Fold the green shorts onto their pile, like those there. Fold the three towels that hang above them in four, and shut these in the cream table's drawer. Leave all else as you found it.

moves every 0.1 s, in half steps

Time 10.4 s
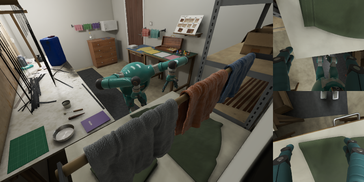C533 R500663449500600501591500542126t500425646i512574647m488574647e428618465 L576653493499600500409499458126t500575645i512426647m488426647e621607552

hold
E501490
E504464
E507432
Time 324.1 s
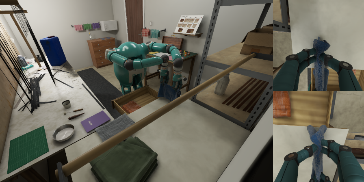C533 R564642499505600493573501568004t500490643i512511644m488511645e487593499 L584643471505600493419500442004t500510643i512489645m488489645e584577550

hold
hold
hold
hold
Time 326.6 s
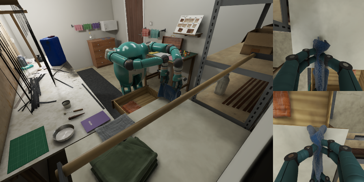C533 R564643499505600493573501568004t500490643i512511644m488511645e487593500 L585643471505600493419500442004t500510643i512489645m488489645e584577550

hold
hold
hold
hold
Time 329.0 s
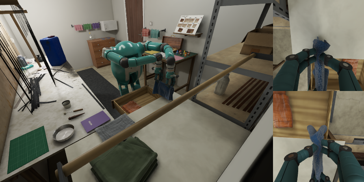C533 R553643514505600493573501568004t500490643i512511644m488511645e476593514 L574643486505600493419500442004t500510643i512489645m488489645e573577564

hold
hold
R495500506 L495500506
R488500513 L489500512
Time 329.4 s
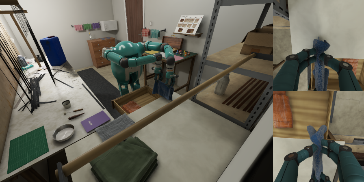C533 R553643515505600493573501568004t500490643i512511644m488511645e476593514 L573643487505600493419500442004t500510643i512489645m488489645e574577565

R480500525 L481500524
R472500534 L471500536
R464502546 L463500547
R457502553 L457502553
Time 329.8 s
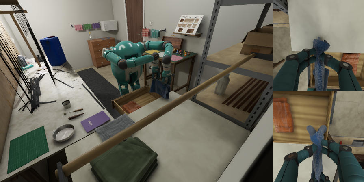C533 R546643523505600493573501568004t500490643i512511644m488511645e471595511 L566643495505600493419500442004t500510643i512489645m488489645e580574570

R455502556 L456502555
R457502553 L456502552
R461502549 L460504547
R465504541500500500500 L465504541
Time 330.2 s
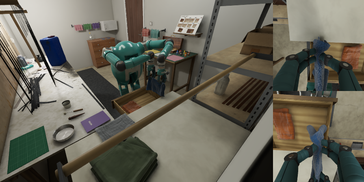C533 R537644534505600493573501568004t500490643i512511644m488511645e467598508 L557644506505600493419500442004t500510643i512489645m488489645e585570576

R472504534 L472504534500498500500
R477504528 L476504527
R481508524503500500500 L483508522
R487514518 L485514516503500500500
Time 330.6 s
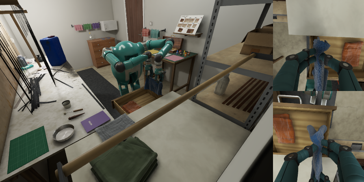C533 R532645540505600493573501568004t500490643i512511644m488511645e465600507 L553645511506600493419500441004t500510643i512489645m488489645e587569578

R488526513503500497500 L488526513504500498500
R489536512503500497500e486538501 L489536512503500497500m500515493
R489548509503500497500e485546502 L491548510503500497500
R492556509503500497500i500486494e483544504 L492556509503500497500
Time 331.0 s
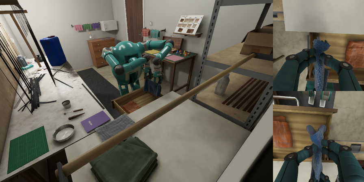C533 R530654542508600495573498568004t500490643i512511644m488511645e462608507 L550654514508600495419503441004t500510643i512489645m488489645e586572576

R493564507501500496500 L493562507501500496500
R495564506501500496500 L494562503501500496500
R494560503503500497500m500485493 L496558504503500497500e488526484
R497548500 L499548501
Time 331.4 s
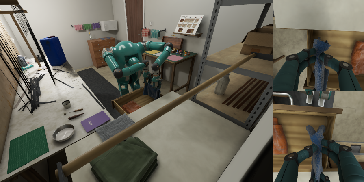C533 R529667543510599497573495568004t500490643i512511645m488511645e458616508 L549667515510599497419506441004t500510643i512489645m488489645e584579573

R500532500 L500532500501500499500
R501520501 L500520500
R500510500 L500508500
hold
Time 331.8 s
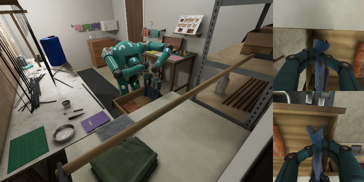C533 R529671543510599497573495568004t500490643i512511645m488511645e457619509 L549670515511599497419507441004t500510643i512489645m488489645e583581572

hold
hold
hold
hold
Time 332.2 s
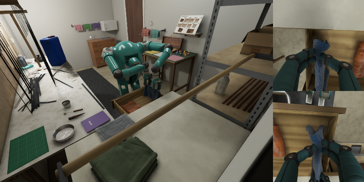C533 R529671543510599497573495568004t500490643i512511645m488511645e457619509 L549670515511599497419507441004t500510643i512489645m488489645e583581572

hold
R499498499
hold
hold
hold
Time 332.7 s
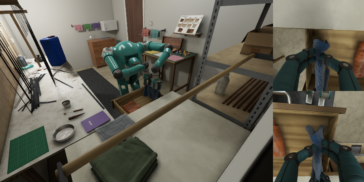C533 R529670543510599497573495568004t500490643i512511645m488511645e457618509 L549670515511599497419507441004t500510643i512489645m488489645e583581572

hold
hold
hold
R500502500501500499500 L499500499
R499504499 L497502497501500499500
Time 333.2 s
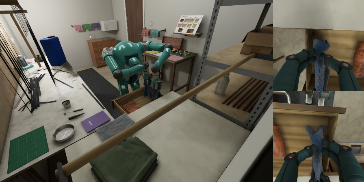C533 R529671543511599497573494568004t500490643i512511645m488511645e457619509 L549670515511599497419507441004t500510643i512489645m488489645e583581572

R494508497501500496500 L494508497501500496500
R493510496503498494500 L493512496503500494500
R490514493505498494500 L491514492505500494500
R487518491507500493500 L488516489507500493500
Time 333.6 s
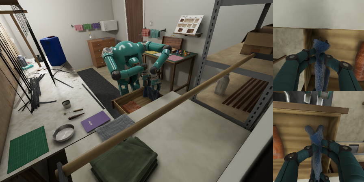C533 R527673542515599500572489568004t500490643i512511645m488511645e453621508 L547673514515599500420512442004t500510643i512489645m488489645e580583569

R484522488505500491500 L485520489505498491500
R484522488505500491500 L484522488505498491500t500482491
R482524487504500493500 L482524487504500493500
R481524485505498494500 L482524487504500493500
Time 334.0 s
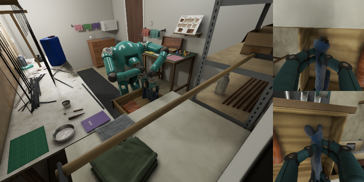C533 R524678539520598503572483568004t500490642i512511645m488511645e444624507 L544678511520598504421519442004t500509643i512489646m488489645e573587563

R479526487504498496500 L481524485503500494500m500516493
R477526484504500496500 L478526483504500496500
R475528483504500496500 L478526483504500496500
R475528483503500494500 L476526481503500494500
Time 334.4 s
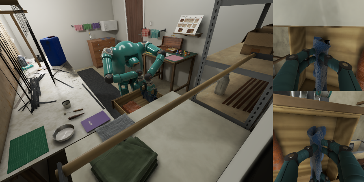C533 R519684536524597507571478567004t500491642i512511645m488511645e435627506 L539684508524597507422524442004t500509643i512488646m488489646e565592559

R475530483503500494500 L475530480503500494500
R472532483504500496500 L474532482
R472532480 L472532480501500496500
R471532479503500497500 L473530479503500494500
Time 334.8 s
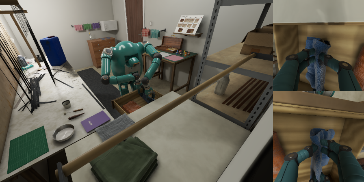C533 R513690532527596509570475567003t500491642i512511645m488511645e426630507 L533690504527596509423527443004t500509643i512488646m488488646e554599555

R472530480504500496500 L474530482
R474526482 L476526481501500496500
R477524484501498496500 L478522483501500496500
R478522486 L478522483
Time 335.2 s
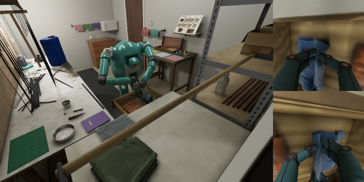C533 R508696528530595511569471567003t500491642i512511645m488511645e418632508 L528696500530595511424530443004t500509643i512488646m488488646e542606554

R478520486501500499500e476496500 L481520483500500497500
R479518487501500499500 L482516484501500496500
R484514488501500499500 L487512488
R487510494501500499500 L488510492
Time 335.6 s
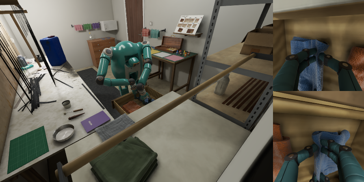C533 R504700525531594511568470566003t500491642i512511645m488511645e413631508 L525699497531594512424532443004t500509643i512488646m488488646e530612554

R493504496501500499500 L493506493
R496502499 L496504496
R499502499 L500500497501500499500
hold
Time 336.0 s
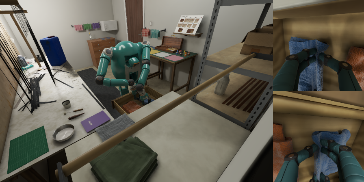C533 R503700525531594512568469566003t500491642i512511645m488511645e412631508 L524700497532594512424533443004t500509643i512488646m488488646e525614555

L500500500500500500500
hold
hold
hold
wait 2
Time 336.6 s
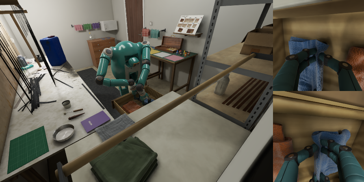C533 R503700525531594512568469566003t500491642i512511645m488511645e412631508 L524700497531594512424532443004t500509643i512488646m488488646e525614555

R501496501 L503496500
R503490503 L503492500497500500500
R506482505499500501500 L506484503
R507476507497500503500 L510476507496500502500
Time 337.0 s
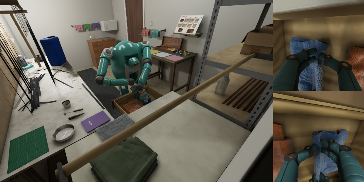C533 R504698525531594511568469566003t500491642i512511645m488511645e413631508 L524698497531594511424532443004t500509643i512488646m488488646e530611554

R513468509496502504500 L515466511494502503500
R518460513494502503500 L518460513493502502500
R521456516494500503500 L521458516493500502500
R522456517496500504500 L524456519494500503500
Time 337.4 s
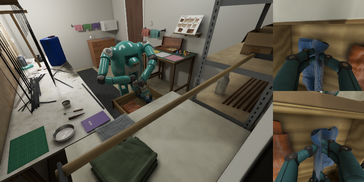C533 R507690528529595508569474567003t500491642i512511645m488511645e418629506 L528690500530595505423528442004t500509643i512488646m488488646e545601553

R526454518495500506500e546480488 L527452521495500506500
R529450521495502506500e553476489 L529450521495500506500
R534448525496502507500 L532450524496500507500
R535452526496500507500 L534450525496500507500
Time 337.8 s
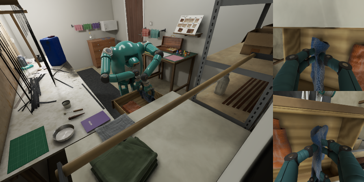C533 R513680532524597504571480567004t500490642i512511645m488511645e429624504 L534680504526596501422522441004t500509643i512488646m488489646e559590557

R535460526496500507500 L537460528496500507500
R538470526497500506500 L538468529496500507500
R543478530496500504500 L541480532497500506500
R547484534496500504500 L546486533499500504500
